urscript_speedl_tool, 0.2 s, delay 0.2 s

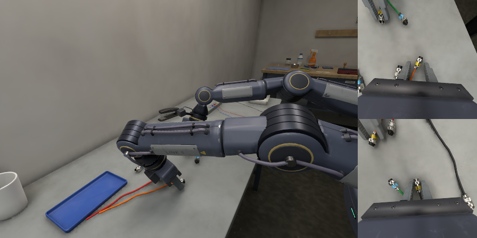R 28 410 636, -30 92 -25, -65 0 76, 20. L -16 410 460, 41 86 30, 60 0 -80, 36. Camera 1275, -1 40 92, 100 2 0

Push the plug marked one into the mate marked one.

speedl(in_tool([0.000, 0.000, 0.000, 0.00, 0.00, 0.00]), a=5) # right
rq_move(255) # right
speedl(in_tool([0.000, 0.000, 0.000, 0.00, 0.00, 0.00]), a=5) # left
rq_move(255) # left
